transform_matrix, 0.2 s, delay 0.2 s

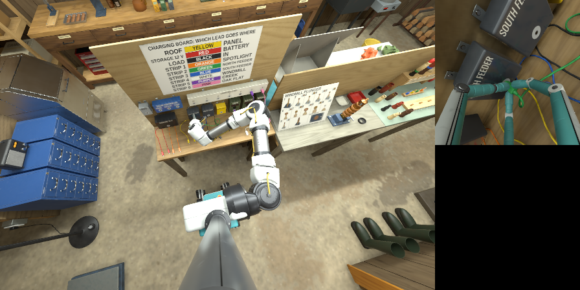R 667 6 85, 74 -2 -67, -67 0 -74, 8, tips 0 -2 196, 10 9 198, -11 10 199. Base. Camera 36 -19 1048, 37 -9 -93, -24 -97 0
matrix: -0.012 -0.674 0.738 0.667 -1.000 -0.002 -0.018 0.006 0.014 -0.739 -0.674 0.085; gripper: 0.008; thumb: 0.000 -0.002 0.196; index: 0.010 0.009 0.198; middle: -0.011 0.010 0.199
base: 0.000 0.000 0.000

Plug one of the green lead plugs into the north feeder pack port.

matrix: -0.014 -0.670 0.742 0.665 -1.000 -0.001 -0.020 0.005 0.014 -0.742 -0.670 0.085; gripper: 0.015; thumb: 0.000 -0.008 0.197; index: 0.014 0.011 0.198; middle: -0.015 0.012 0.199
